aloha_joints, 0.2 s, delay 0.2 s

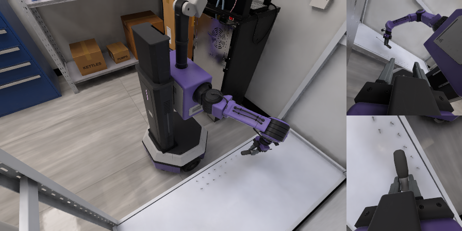R joints 99 71 32 92 -57 -63 -131, 343 -448 273, -27 11 -96, 38 92 0, 25. L joints 32 89 114 134 1 -57 -74, 284 118 544, -14 -98 -13, -91 7 42, 51. Torso joints 319. Base. Camera -386 -649 1312, 32 57 -76, 85 -52 -3
[0.558, 1.556, 1.992, 2.333, 0.013, -0.999, -1.299, 0.55, 1.727, 1.231, 0.557, 1.609, -0.997, -1.101, -2.284, 0.27, 0.319, 0.000, 0.000, 0.000]

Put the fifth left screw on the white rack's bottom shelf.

[0.558, 1.555, 1.991, 2.332, 0.012, -0.999, -1.300, 0.55, 1.383, 1.038, 0.636, 1.319, -0.880, -0.877, -2.583, 0.00, 0.319, 0.000, 0.000, 0.000]
